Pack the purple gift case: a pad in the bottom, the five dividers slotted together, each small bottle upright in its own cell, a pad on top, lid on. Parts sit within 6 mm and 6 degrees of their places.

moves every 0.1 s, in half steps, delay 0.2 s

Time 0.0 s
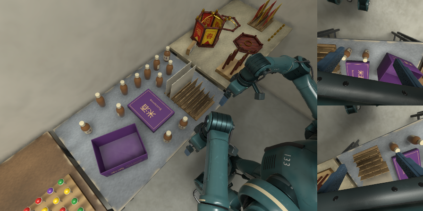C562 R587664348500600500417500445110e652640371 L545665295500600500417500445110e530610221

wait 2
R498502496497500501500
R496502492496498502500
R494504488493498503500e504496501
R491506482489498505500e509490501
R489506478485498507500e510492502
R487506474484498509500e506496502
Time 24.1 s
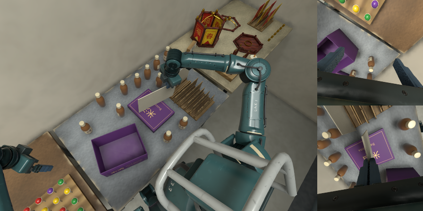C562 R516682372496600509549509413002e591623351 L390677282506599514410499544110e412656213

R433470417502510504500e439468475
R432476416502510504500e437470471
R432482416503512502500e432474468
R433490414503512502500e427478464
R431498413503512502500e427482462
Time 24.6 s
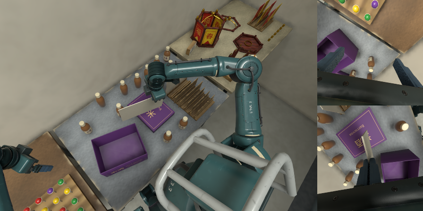C562 R498674350495599511539512409002e576614344 L390677282506599514410499544110e412656213

R431504413503512502500e425486458
R430506415503510502500e424492452
R433508417502510504500e428498450
R440508425502510504500e435500450
R452506440502508501500e446502458
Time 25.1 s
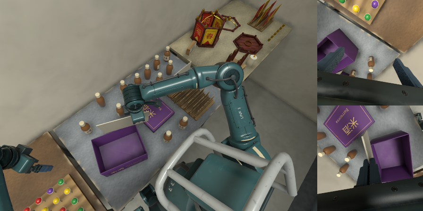C562 R479674326496599515529516406002e555609333 L390677282506599514410499544110e412656213

R468504458502506501500e463504469
R482504477e481504485
R493502493e495500494
hold
hold
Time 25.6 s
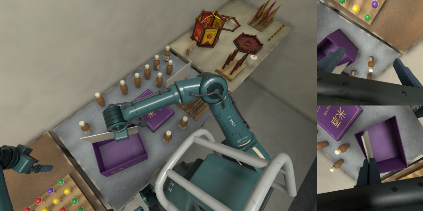C562 R468675312495598517522518404002e542610323 L390677282506599514410499544110e412656213

hold
hold
R502512501
R502526504
R499546509504500501500
R494560513506498502500
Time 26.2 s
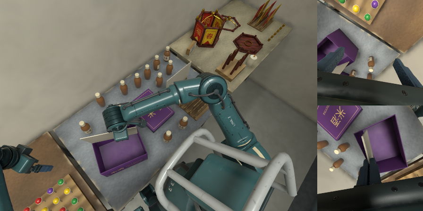C562 R468676312495598517522518404002e542610324 L390676282506599514410499544110e412656213

R493576517508492503500e484522506
R495586521508484503500e486526510
R496592524508482503500e484532513
R497590522508482503500e482534512
R497580518506486502500e482532509
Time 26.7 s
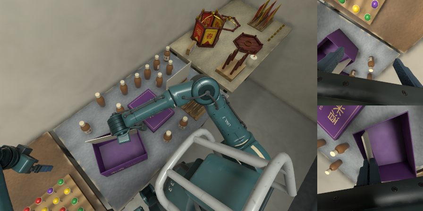C562 R467694316493597522527523407002e538615326 L390677282506599514410499544110e412656213

R498566513505490503500e486534513
R499548509503494502500e490534515
R499532504e494526513
R499514502502500501500e495514507
R500504500
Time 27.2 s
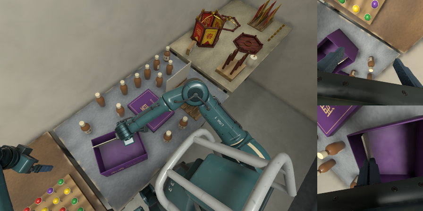C562 R466714321488596526537528412002e534625329 L390677282506599514410499544110e412656213

hold
hold
R500500500500500500524
hold
hold
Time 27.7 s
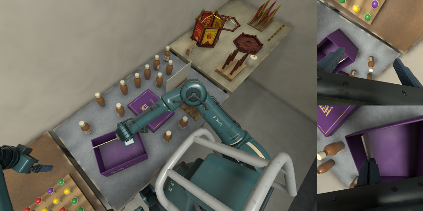C562 R466716321488596526537529412003e534627330 L390677282506599514410499544110e412656213

hold
hold
hold
R502502494497500498500
R506506485492500497500
R511516474489500495500
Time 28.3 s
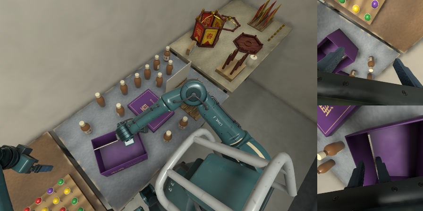C562 R466716321488596527537529412026e534627330 L390677282506599514410499544110e412656213

R517526458486500493500
R520534450483500493500
R521540449483500493500e492520502
R520544453485500494500e488524499
R520546458487500494500e489534505
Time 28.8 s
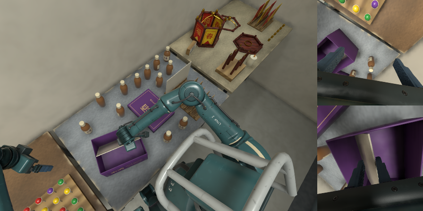C562 R469721312492598516538517409026e533631332 L390677282506599514410499544110e412656213

R517542465491500496500e492542512
R510530475492500497500e496536512
R505518486e499526509
Re501508503
hold
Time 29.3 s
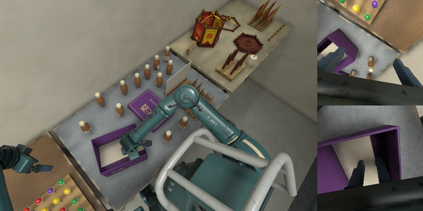C562 R474732302497600505539506408026e531639333 L390676283506599514410499544110e412656213

hold
hold
R501488498
R502474497
R501448498
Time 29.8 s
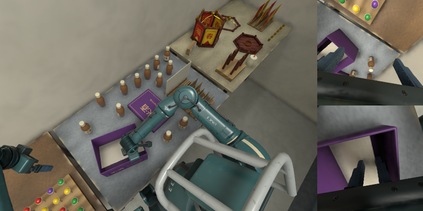C562 R474732301497600504539505408026e531640334 L390677282506599514410499544110e412656213

R499426504
R497408515
R501408523e533454508
R523438548498496499500e549464524
R549474570498494499500
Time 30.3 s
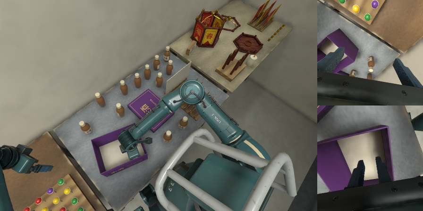C562 R474717302497600505539505408026e535633335 L390677282506599514410499544110e412656213

R564498583498492499500
R567506586500492500500
R568510584499492497500e580502543
R567510583499492497500e580502536
R567508583499492497500e582508533
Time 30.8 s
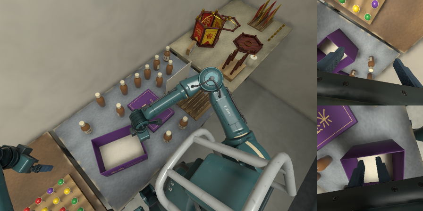C562 R487709320497600504544505410026e553629346 L390677282506599514410499544110e412656213

R567510586500492500500e583514528
R567510586500492500500e582514523
R568508584499492497500e578516517
R567508583499492497500e574516512
R566510584500494500500e572520508
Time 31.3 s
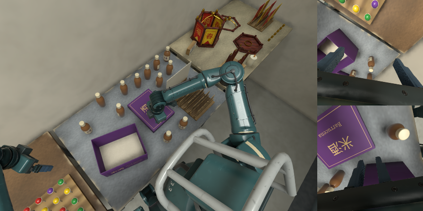C562 R507712345497600503551504414026e580632355 L390676282506599514410499544110e412656213

R567510583500494500500e570520505
R568510584499492497500e563518500
R568508584499492497500e557518498
R567508586500492500500e551518496
R566510584500492500500
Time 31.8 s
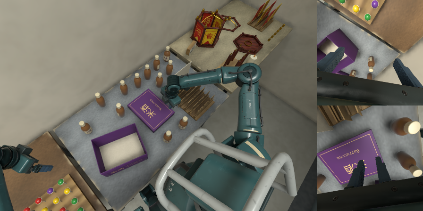C562 R525714368498600502557503418026e598638356 L390677282506599514410499544110e412656213

R566510584499492497500
R567508583499492497500
R568508584500492500500e527516497
R568508584500492500500e516512499
R566508584500492500500e506514502
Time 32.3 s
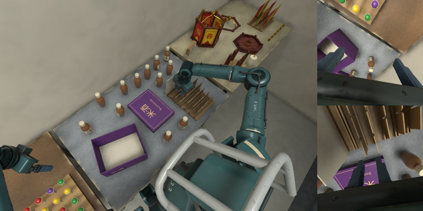C562 R541716389498600501563502422026e607642355 L390677282506599514410499544110e412656213

R561510577501492498500
R554508566501494498500
R539504549500496500500
R523502530
R510502514501498498500
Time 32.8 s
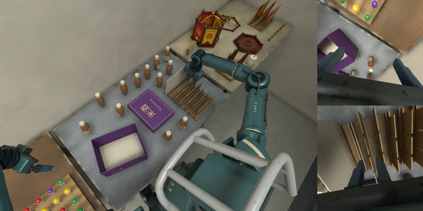C562 R559719410499600500568501427026e609647355 L390677282506599514410499544110e412656213

hold
hold
hold
R497508498
R493518493
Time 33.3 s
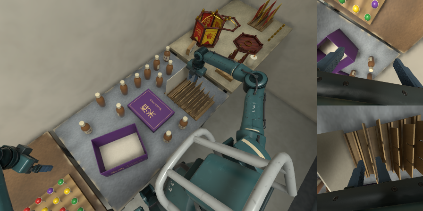C562 R562719414499600500569501428026e608648356 L390677282506599514410499544110e412656213

R486536485
R483550483e489512505
R485554487
R493550493
R497538498
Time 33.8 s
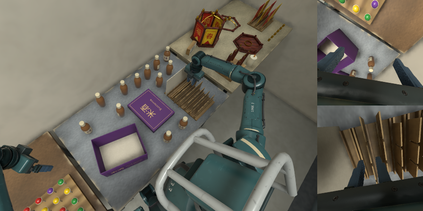C562 R559726411499600500569501428026e607650357 L390677282506599514410499544110e412656213

R500526500
R500512500
hold
R500500500
hold
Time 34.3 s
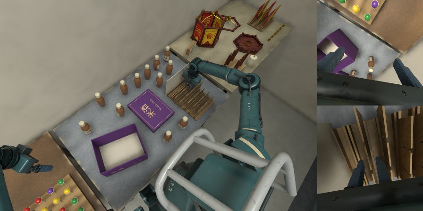C562 R558735410499600500569501428026e605654357 L390677282506599514410499544110e412656213

R500500500500500500474
hold
hold
hold
hold
hold
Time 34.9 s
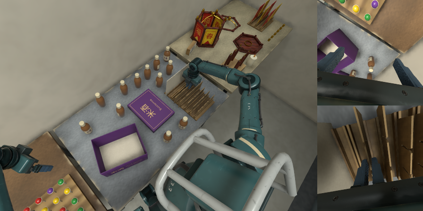C562 R558735410499600501569501428003e605654357 L390677282506599514410499544110e412656213

R500498500
R500488500
R498474499
R493454493500502500500
R481442482500504500500e510468492
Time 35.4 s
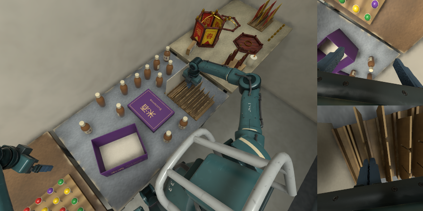C562 R558733410499600501569501428002e605653357 L390677282506599514410499544110e412656213

R459446462500506500500e502464494
R437458440500510500500e492468497
R427464430500512500500e487472498
R425464429500512500500e478472500
R427464430497512501500e470472501
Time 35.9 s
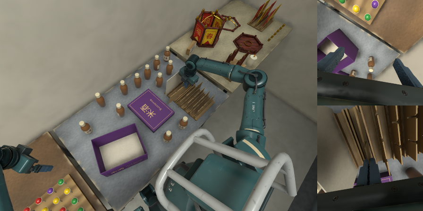C562 R548720400499600501564502423002e606646356 L390677282506599514410499544110e412656213

R425462429497512501500e466472500
R427464430500512500500e461472500
R428464428500512500500e455472498
R426464427499512502500e451472497
R425464429499512502500e446470494
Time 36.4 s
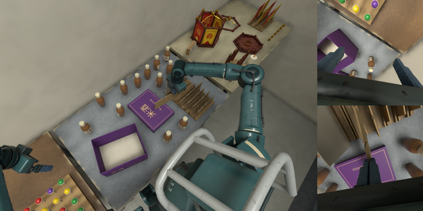C562 R528711381499600501555501417002e598638356 L390677282506599514410499544110e412656213

R427462430500512500500
R427462430500512500500
R425464429499512502500
R427466430497512501500e432474482
R427466430500512500500e429470475
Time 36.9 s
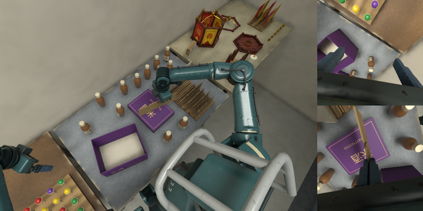C562 R508700362499600501545501411002e583630354 L390677282506599514410499544110e412656213

R425470429500512500500e429476473
R423480425499512502500e426484470
R423488425499512502500
R423498425500512500500
R423508425500512500500e418504460
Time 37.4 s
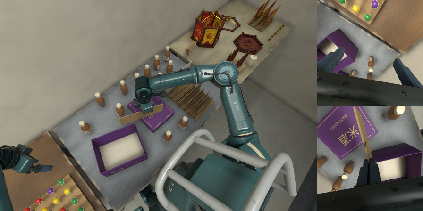C562 R487693342499600500535500406002e563624348 L390677282506599514410499544110e412656213

R422514426502512501500e420508454
R425518429499512502500e422514451
R430520432499512502500
R437516440501510503500
R453510455502508501500
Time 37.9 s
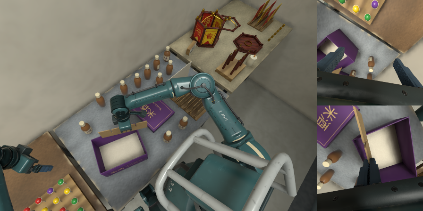C562 R467696322500600500524500403002e541626337 L390677282506599514410499544110e412656213

R472506473500504500500
R488504489
hold
R500500500
hold
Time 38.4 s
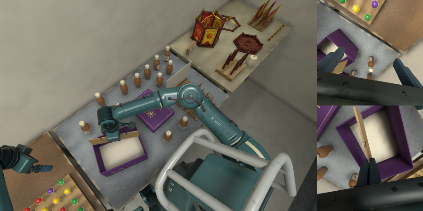C562 R458698314499600500519500402002e531630329 L390676282506599514410499544110e412656213

R500502500
R502510501
R503522499
R502538501500496500500e496512502
R500552500500490500500e493520503
R499562502500484500500e491530506
R499566502500480500500e488538506
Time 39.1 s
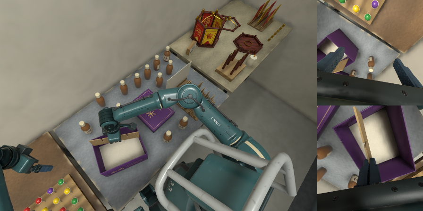C562 R458704314499600500521500402002e530633329 L390676282506599514410499544110e412656213

R499568504500478500500e489538505
R499568502500480500500e491540503
R499568502499488502500e491546506
R500566500e493550507
R499556502e495548507
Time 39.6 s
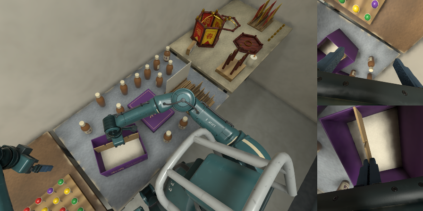C562 R458721314500600500537500407002e527642330 L390677282506599514410499544110e412656213

R500546500502500501500
R501532498
R500518500
R500508500
R500502500500500500514
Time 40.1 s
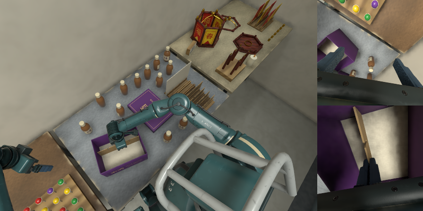C562 R458735314499600500539500408002e526652331 L390677282506599514410499544110e412656213

R500500500500500500506
hold
hold
hold
hold
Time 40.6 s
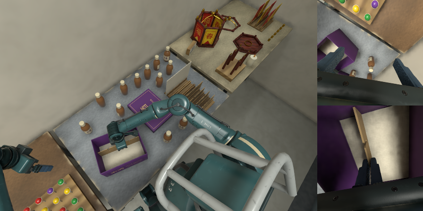C562 R458736314499600500539500408005e526653331 L390677282506599514410499544110e412656213

hold
hold
R500500500500500500511
hold
hold
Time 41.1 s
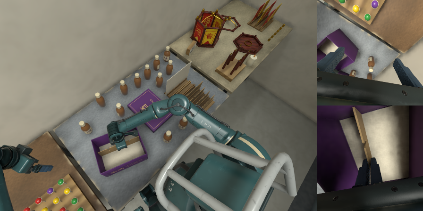C562 R458736314499600500538500408005e526653331 L390677282506599514410499544110e412656213

hold
hold
hold
R500488500
R500472500
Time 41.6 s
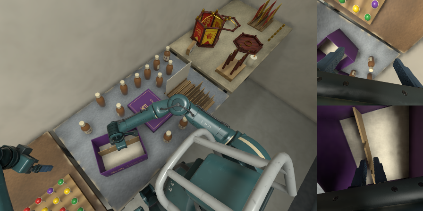C562 R458736314499600500538500408016e526653331 L390677282506599514410499544110e412656213

R502450501
R500432500
R500412500
R505404503498500499508
R529424525499496497500
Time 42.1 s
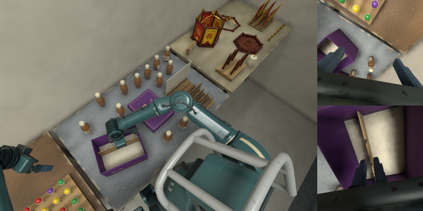C562 R458726315498600500539500408016e528647332 L390677282506599514410499544110e412656213

R556454546501494498500e556460542
R576482562500494500500e573472556
R583500570500492500500e581486559
R585510574498492499500e584492554
R585510571498492499500e585494546
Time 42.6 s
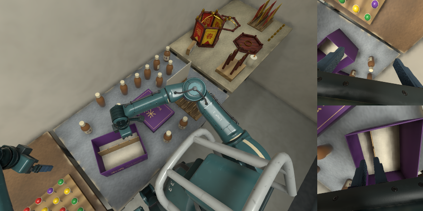C562 R468709323499600500542501409021e540637341 L390677282506599514410499544110e412656213

R585508571500492500500e586498540
R585508571501492498500e590502535
R586508572501492498500e589504530
R586510572498492499500e591506524
R585508571500492500500e588508517
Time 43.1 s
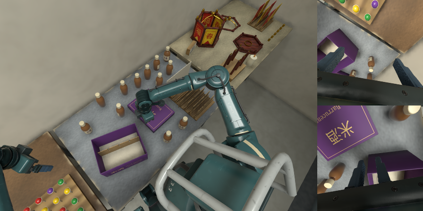C562 R491711342498600500549501413024e564636353 L390677282506599514410499544110e412656213

R586508572501492498500e587510512
R586508572501492498500e581508505
R585508571500492500500
R585508571500492500500
R586508572501492498500
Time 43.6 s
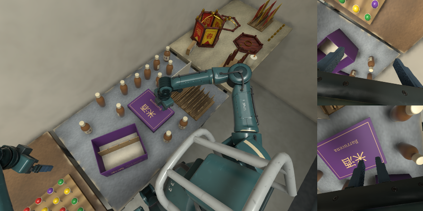C562 R515714362498600500555501417024e588638357 L390677282506599514410499544110e412656213

R586510572501492498500e565514491
R585510571499492497500e558514489
R585508571500492500500e551516489
R585508571500492500500e548514487
R586508572500492500500e542516488
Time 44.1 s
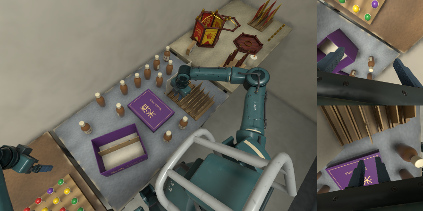C562 R538716381499600500562501421024e607643355 L390676282506599514410499544110e412656213

R585506571501492498500e534514490
R578508566501494498500e526512491
R571508559500494500500e515512496
R551504543
R531502526503498499500
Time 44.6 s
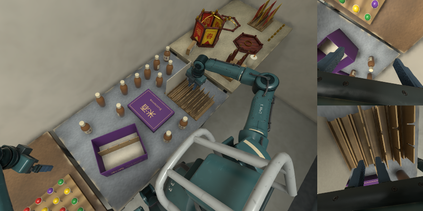C562 R561718400498600500567501426024e617647352 L390676282506599514410499544110e412656213

R514500512503498499500
hold
hold
hold
R495508497
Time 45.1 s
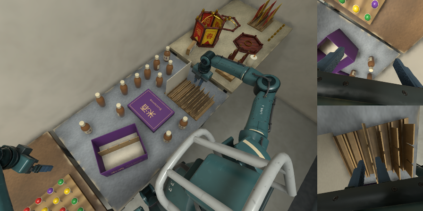C562 R569719406498600501569502428024e619648352 L390676282506599514410499544110e412656213

R490520493
R485536487
R483550483
R487554486
R493550493
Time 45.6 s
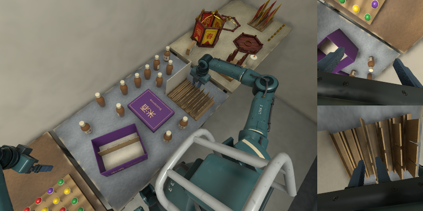C562 R567724404498600501569502427024e618649352 L390677282506599514410499544110e412656213

R497538498
R500526500
R500512500e492498504
R500504500
hold
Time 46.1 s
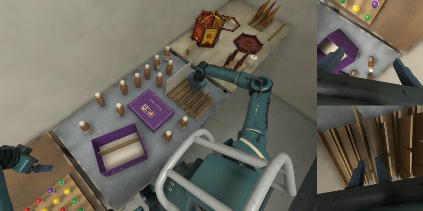C562 R565735403498600501569501427024e616653354 L390676282506599514410499544110e412656213

hold
R500500500498500499476
R500500500
hold
hold
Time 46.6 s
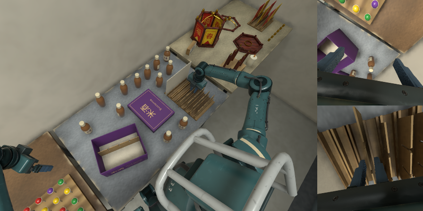C562 R565735403499600500569501427015e616653354 L390677282506599514410499544110e412656213

hold
hold
R500498500
R500486500
R498472499
R491454492
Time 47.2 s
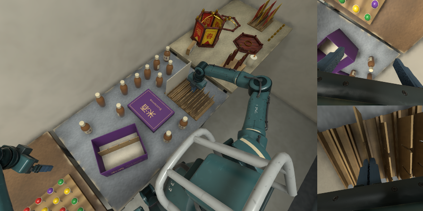C562 R565735403499600500569501427002e615653354 L390677282506599514410499544110e412656213

R479442478500504500500
R456446455500508500500
R436456434500510500500e490474500
R426462427500512500500e481472504
R426464424498512499500e471474507
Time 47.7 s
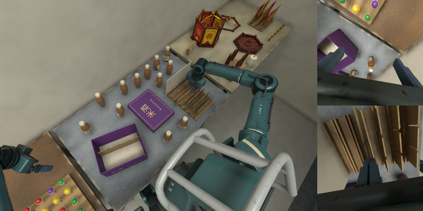C562 R558722396499600501566501425002e617649353 L390676282506599514410499544110e412656213

R426466424498512499500e465474508
R426464424500512500500e461474507
R426462424499512502500e457472506
R426462424499512502500e449470506
R426464424497512501500e443468505
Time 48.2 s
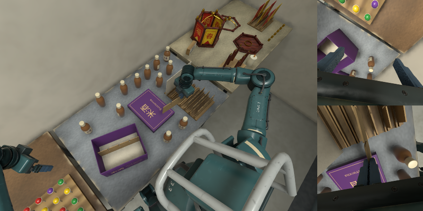C562 R538712376499600501557501418002e610641354 L390677282506599514410499544110e412656213

R426464424500512500500
R426464424500512500500
R426464424499512502500
R426464427499512502500e426468490
R426464427500512500500e423466485
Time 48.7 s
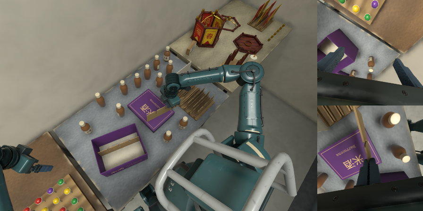C562 R518702355499600500547501412002e594633355 L390677282506599514410499544110e412656213

R424466423500512500500e419470480
R425472422497512501500e419476476
R424480423499512502500e416480471
R423488422499512502500e413486467
R421500421500512500500e411492463
